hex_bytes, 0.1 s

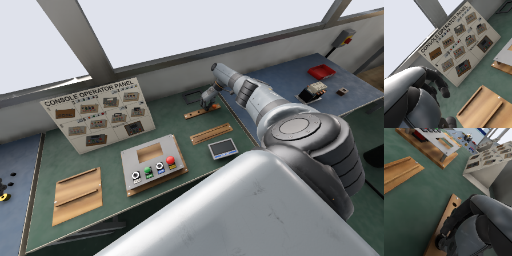R 97 679 593, -1 100 0, -93 -1 -37, 3, tips 17 37 122, 24 57 124, 6 55 124, -13 41 58. L -530 425 29, 0 100 0, 14 0 -99, 19, tips 18 -21 108, 26 -70 109, 6 -44 75, -13 -40 67. Base. Head -33 57. Camera 715, 0 84 54, 100 0 0

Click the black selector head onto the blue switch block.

7FC7FC7DB800800800FFF800800800800800800800800800800800800800800800800800800CC0800800800800800800800800800800800800800800800800800
